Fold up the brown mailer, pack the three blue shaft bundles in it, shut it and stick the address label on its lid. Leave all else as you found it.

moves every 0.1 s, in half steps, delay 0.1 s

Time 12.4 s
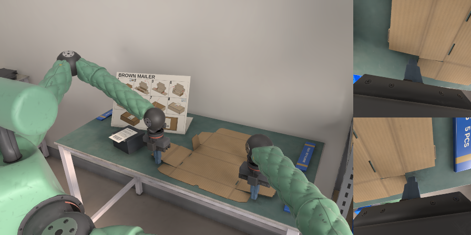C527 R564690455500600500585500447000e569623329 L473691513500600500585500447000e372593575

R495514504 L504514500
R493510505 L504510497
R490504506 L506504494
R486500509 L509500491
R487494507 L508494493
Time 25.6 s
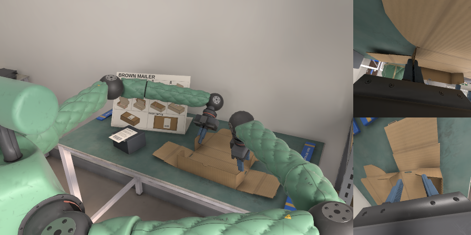C527 R560675484515596523449527419050e570614346 L518685543459566437584500446002e416621568

L493490492526500482500
L492488489533502477500
L494490490532502479500e478460502
L493490492532500479500e478460502
L493492492533500477500e477458501
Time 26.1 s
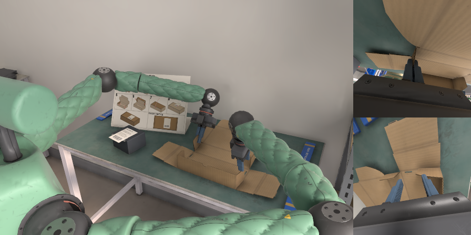C527 R560675484515596523449528419050e570614346 L517684541470584455584500446002e410612570

L491492491533502477500
L492492489536502476500
L491492488535500478500
L491494488533500477500
L491494488533502477500e485464494
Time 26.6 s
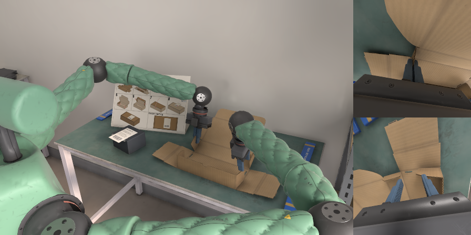C527 R560675484515596523449528419050e570614347 L515682538488597481584500446002e401600570

L491496488535502478500e489460492
L491496486535500478500e494462490
L491498486534500480500e499470490
L489500487534502480500e502470488
L489502487534502480500e505470487
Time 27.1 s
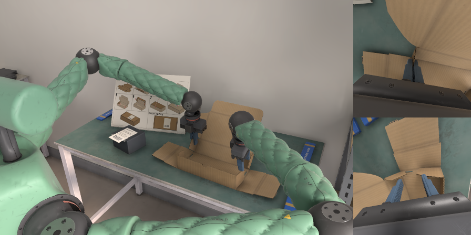C527 R560675484515596523449528419050e570614347 L513681535507599510584500446002e396589569

L491502488532500479500e510472485
L491504488532500479500
L491506488534500480500
L488508489531500480500
L490508490531500480500
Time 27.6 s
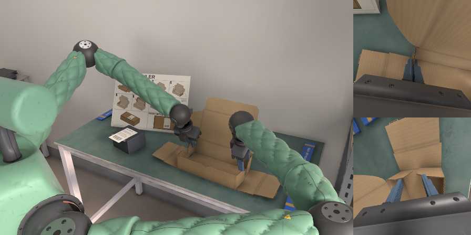C527 R560675484515596523449528419050e570614347 L512682532525589539584500446002e396580565

R498504499497500501500 L490510490531500480500e535496485
R498508499487500507500 L491512491531500480500e542504486
R499514497476502514500 L491512491528500481500e538526498
R498518499471502521500 L494508494517500489500e525532504
R498518499472502519500 L497504501506500497500
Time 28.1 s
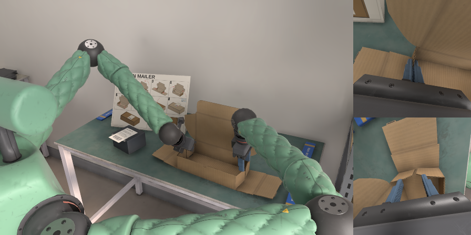C527 R561676484509599513447515417049e570613351 L509684529540569561584500445002e403579562

R497512496482502513500
hold
hold
hold
L498498499500500500500
hold
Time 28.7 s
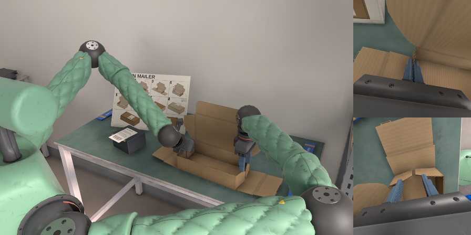C527 R561677484501600502445502416049e570613357 L509684529540568562584500445002e403580562

hold
hold
hold
hold
hold
hold
L498498499500500500518
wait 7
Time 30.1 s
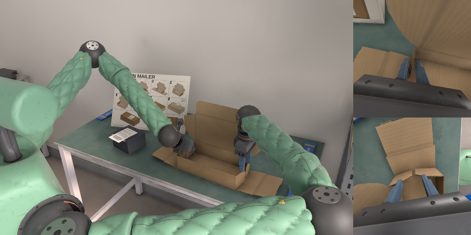C527 R561677484501600502445502416050e571613357 L509684529540568562584500445020e404580562

L497496501
R496506498 L491476491494500503500
L481444476485500510500e471474498
L462430477478500515500e445466505
L441442495473500517500e421480516
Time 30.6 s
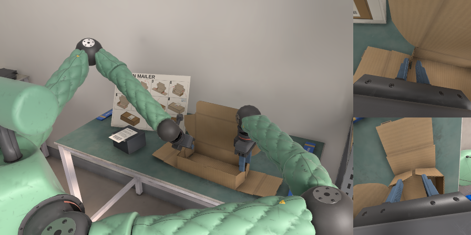C527 R561677484501600502445502416050e570613357 L507677526537573557584500445020e400577562

L424470523473500517500e401502531
L414494545475500516500e390522539
L409508555475500516500e389536538
L411512556475500516500e389540533
L411512556475500516500e392542528
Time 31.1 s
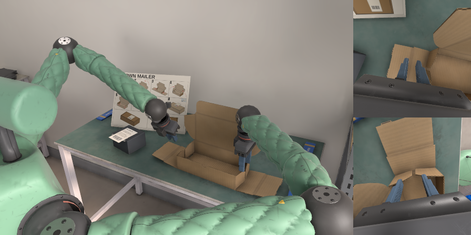C527 R561677484501600502445502416050e571613357 L487673534525589538583500445020e374576568

L411514554478500515500e397554526
L426532544482500513500e419580531
L449562531488500509500e456586531
L475578516494500506500e498562521
L491572504e518536512
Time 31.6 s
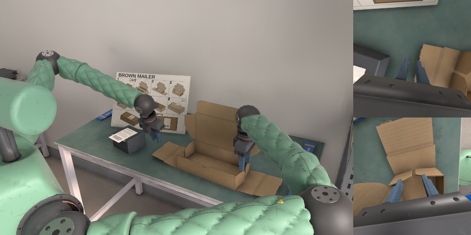C527 R560677484501600502445503416050e571613357 L470683545516596523583500444020e349592575

L507548492
L517518484
L522482485497500494500
L517454486491500486500
L520440484489500478500
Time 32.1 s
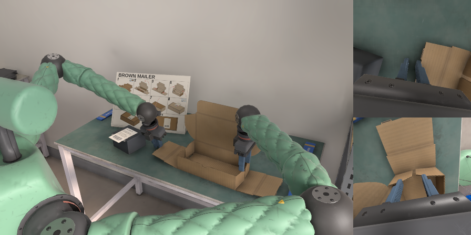C527 R560677484501600502445503416050e570613357 L472689543517596521583497445019e352596577

L534442475493498471500e485498499
L551450464495498468500
L563454455498496465500
L569456448502496467500
L571456449505496471500e558488497
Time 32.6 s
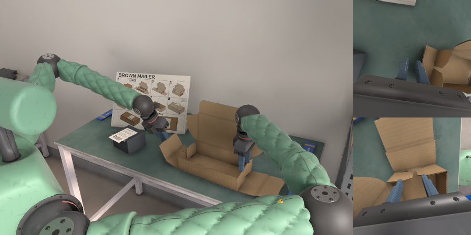C527 R560677484502600502445503416050e570613357 L483676536541589518581473447020e349596577

L569462453507494479500
L569474453513494484540
L561498463516494488540
L547518480516494488540e581506494
L537530490515494490540e571512495
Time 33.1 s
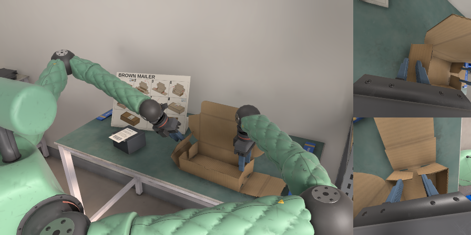C527 R560677484501600502445503416050e570613357 L499671526553580528579466448030e366592575

L532534492515494492514e571514495
L532522488518496501500e580500486
L536504483521496511500e597476473
L535498485524496520500e601464464
L528504490522498526500e594466460
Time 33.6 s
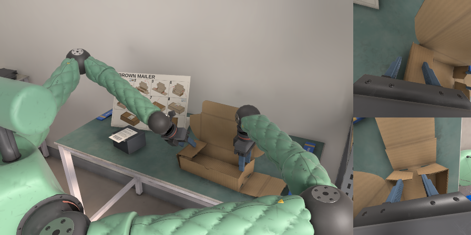C527 R560677484502600502445503416049e570613357 L508676523551575542581475446055e384590572

L514508496517500523500e569478469
L504506500
hold
L497506505
hold
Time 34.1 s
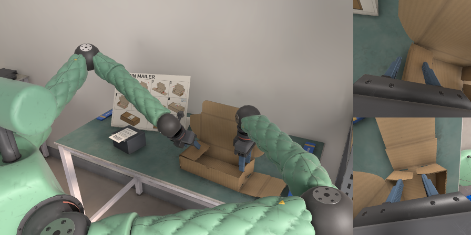C527 R560677484502600503445503416049e571613357 L511676521543576549583489445055e397584566

L504528514504502509500
L513562527511504517470e548522492
L509576530512504520500
L498580529
R503502504500500500500 L499502506497498501504e502504501
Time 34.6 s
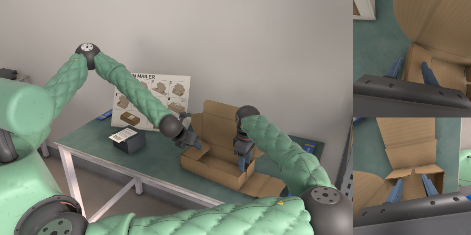C527 R560677483502600503445504416049e571614357 L514676522544574551580493441040e399584565

Le497500501
hold
L491510500
hold
R496494495
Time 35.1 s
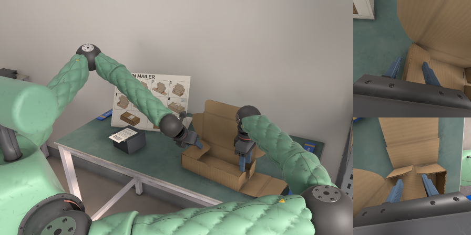C527 R561677485502600502445503416050e571613357 L514677523544575549581491442055e398584566

hold
L495502502
R497498501 L495502502501500503460
R497486501 L495502502501500503460
R498470499 L496502500501500503460
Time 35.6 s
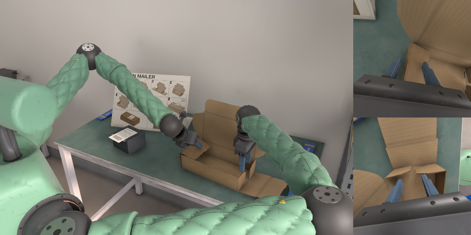C527 R561677484502600503445503416050e571613357 L514676523543575550581492442051e398583566

R505474482500508500500 L495504502501500503464
R512488461499516502500
R513506464499514502500
R504514484
R499518497
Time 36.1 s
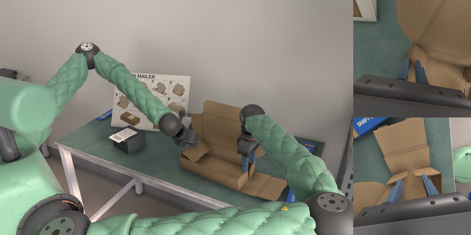C527 R563674478501600503439503421050e570612351 L513675523543574551581492442016e398583566

R497518501 L500514500498500504539
R499516502 L504508500490504497500
L510502499483508489500
L512492499480506482500
R493512496 L513494493482502479500e474538522
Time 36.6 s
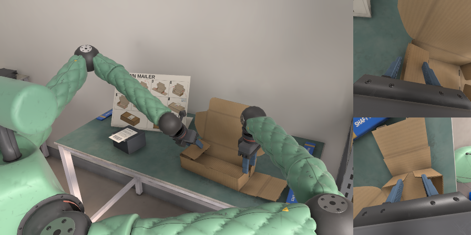C527 R563676479500600502439502421049e571614352 L515676523549575544579484441055e395586568

L511498492486500483500e488530514
hold
hold
hold
R496492498e500496509
R496476498
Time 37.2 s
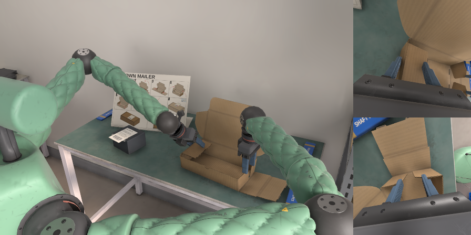C527 R563676478501600502439502421049e571614351 L517675522555574538577473442055e391590570

R499472502500498500500
R500480504497498501540
R501490507497498501540
R501496507500498500539
R501498503
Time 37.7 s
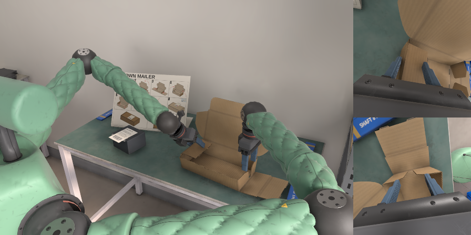C527 R563672479500600500440500420075e570611352 L517675522555574538577472442055e391590570

hold
hold
hold
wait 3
R499508502
R501520503
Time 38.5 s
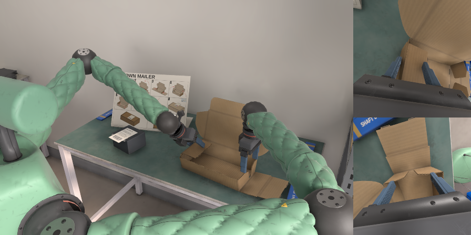C527 R564672479500600501440501420092e570611353 L517675522555574538577472442055e391590571

R499526502498500499500
R500520500
R498516499
R498518499500500500486
hold
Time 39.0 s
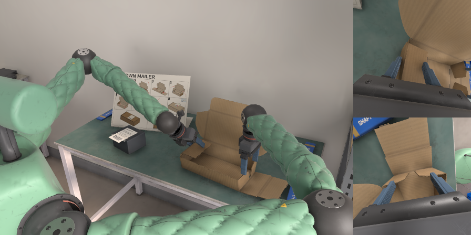C527 R564675480500600500440500420092e570613353 L517675522555574538577472442055e391590571

R498518499500500500480
R496518498
R496512498500500500487
hold
R498508499
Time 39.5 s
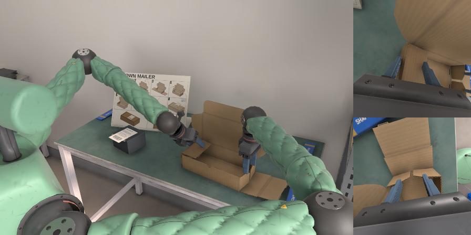C527 R564677480500600500440500420050e571614353 L517676522555574538577473442055e391590570

hold
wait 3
L501498498
hold
hold
hold
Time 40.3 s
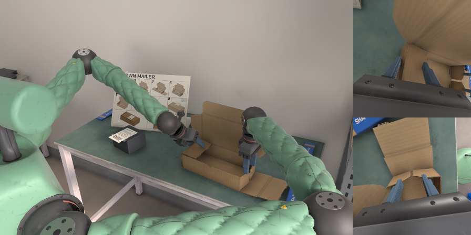C527 R564677480500600500440500420051e571614353 L517676522555574538577473442055e391590570

L504504502507500508500
L508510502514498517500
L507512499518498521500
L503512499519500524494
L496514500517500523500e554480472
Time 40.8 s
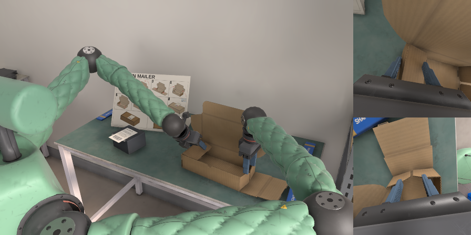C527 R564677480500600500440500420051e571614353 L518678522546576546580488441055e398587567

L493516501513500518488e541486479
L491520500
L493520501
L492514502500500500500
hold
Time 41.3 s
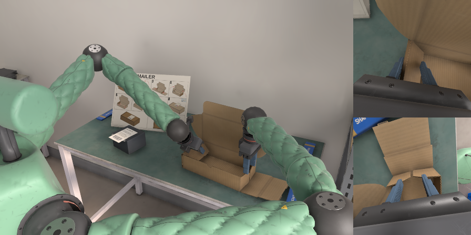C527 R564677480500600501440501420050e571614354 L517682522538577552580500440043e406584563

hold
hold
L497510514
L494520528500500500490
L489520528500500500490
L489510517500500500487
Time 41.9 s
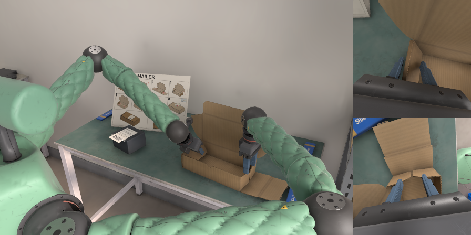C527 R564677480500600501440501420050e571614353 L516685525538577552580501440037e405587564

L492504507
hold
hold
L497498501500500500482
Le508502498
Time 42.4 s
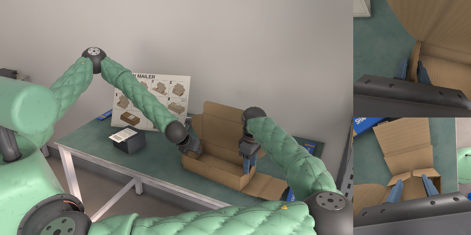C527 R564677480500600501440501420050e571614353 L515687527538577551580500440025e403588566

hold
hold
L497500501500500500497
L497506501
L497516501
L497524501
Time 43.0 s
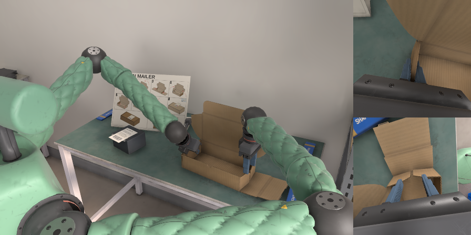C527 R564677480500600501440501420050e571614353 L515687527538577551580500440009e403587565

L497534501
L497534501500500500504
L496528503
L498514504
L498502504e509502496
